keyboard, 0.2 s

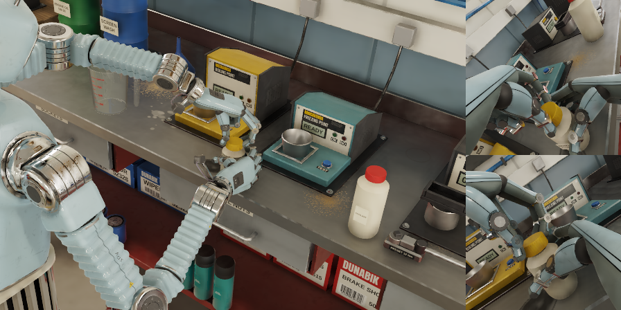R 42 898 1295, -49 30 82, 85 -2 52, 55, tips 16 56 128, 24 126 128, 6 128 127, -12 130 123, -28 125 107. L 52 844 1294, 0 100 0, -99 0 -13, 36, tips 16 -64 127, 27 -117 127, 7 -116 127, -9 -61 61, -21 -61 53. Camera 950, 3 57 82, 100 -6 0

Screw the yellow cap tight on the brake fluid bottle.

R> x15 L> w1 e10 x15 ring 0 -1 -1
